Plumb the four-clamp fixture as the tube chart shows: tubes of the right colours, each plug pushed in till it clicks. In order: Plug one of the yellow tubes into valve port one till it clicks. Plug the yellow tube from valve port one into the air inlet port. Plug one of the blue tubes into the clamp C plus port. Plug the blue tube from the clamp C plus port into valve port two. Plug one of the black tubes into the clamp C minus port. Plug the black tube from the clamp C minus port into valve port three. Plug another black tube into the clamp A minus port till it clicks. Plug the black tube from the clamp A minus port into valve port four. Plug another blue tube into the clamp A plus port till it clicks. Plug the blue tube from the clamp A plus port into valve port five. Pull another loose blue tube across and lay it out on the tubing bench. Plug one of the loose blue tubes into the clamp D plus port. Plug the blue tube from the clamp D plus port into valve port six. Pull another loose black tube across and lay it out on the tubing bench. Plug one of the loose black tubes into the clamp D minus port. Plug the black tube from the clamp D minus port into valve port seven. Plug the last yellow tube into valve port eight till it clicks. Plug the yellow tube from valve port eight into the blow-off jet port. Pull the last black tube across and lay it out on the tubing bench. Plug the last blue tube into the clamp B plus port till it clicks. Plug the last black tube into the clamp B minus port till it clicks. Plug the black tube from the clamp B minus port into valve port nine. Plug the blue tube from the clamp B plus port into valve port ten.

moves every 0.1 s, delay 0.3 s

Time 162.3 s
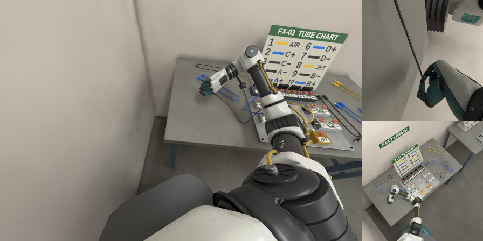C557 R533598368429559537459507409002t518534606i518558608m507544563r490542556l478541551e595579298 E473548

R511470506507502499500
R507483503
hold
hold
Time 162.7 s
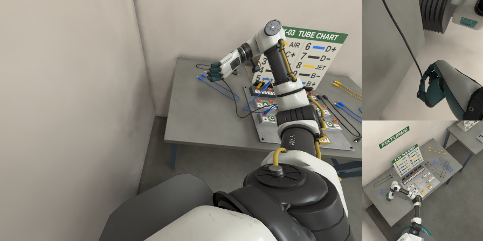C557 R539578372430555546459522412002t518534606i518558608m507545562r490543556l478542551e599568300 E473548

hold
B500500498
B501500487
B503499470
R500498499 B505498454
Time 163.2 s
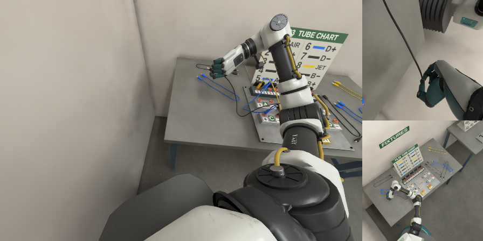C557 R539576372430554547458523412002t518534606i518558608m507545562r490543556l478542550e599567300 E473548

B505498443
B505498441
B505498445
B504498457
